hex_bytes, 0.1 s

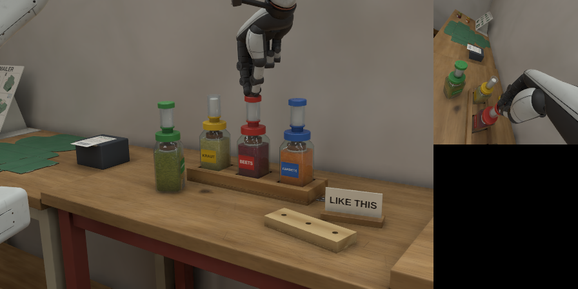R 81 150 1156, -2 100 8, -32 -8 94, 0, tips 22 58 176, 34 73 178, 9 74 178, -14 57 94, -30 55 85. Base. Camera 393, -1 24 97, 100 3 0

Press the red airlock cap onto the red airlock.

80A7F1857800800800FFF8028217F57FD7F07F78007F17F58008007F28068077F1800800800
